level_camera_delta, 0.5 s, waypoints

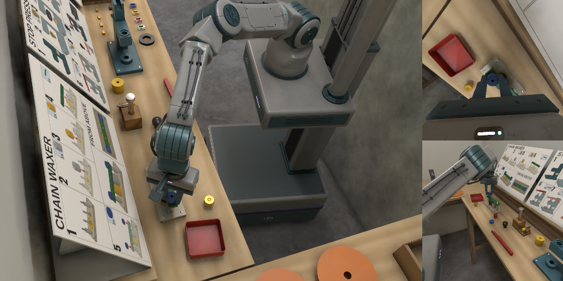R -3 913 511, 0 100 0, -96 0 29, 25. Camera 996, 8 79 60, 99 -10 0

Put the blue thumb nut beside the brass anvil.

R527481523500529500475
